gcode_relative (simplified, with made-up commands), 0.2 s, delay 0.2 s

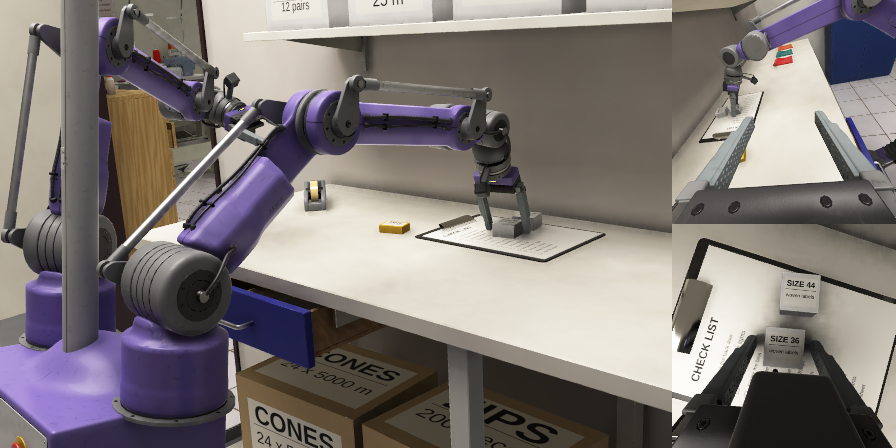R 736 -123 885, 40 11 -91, 25 -97 0, 72. L 423 197 1089, 15 -94 -31, -98 -12 -14, 80. Camera -562 -1132 1324, 62 74 -25, 76 -65 -7

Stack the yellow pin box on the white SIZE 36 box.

T1 G91 G1 X-21.9 Y22.5 Z28.6 A0.2 B-0.7 C0.5 S79.6
